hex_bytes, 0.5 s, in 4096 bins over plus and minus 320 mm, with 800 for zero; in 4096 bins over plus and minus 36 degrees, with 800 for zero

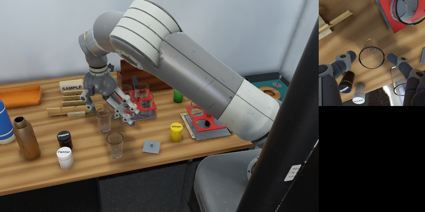R -178 672 769, 0 100 0, 95 0 -33, 68, tips 0 -47 176, 30 124 157, 0 45 178, -30 125 157. Base. Camera 761, 3 64 77, 100 -4 0

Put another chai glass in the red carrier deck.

7FF8038278008008009958008247FD8007FA8068007D37F98007F6804800800800
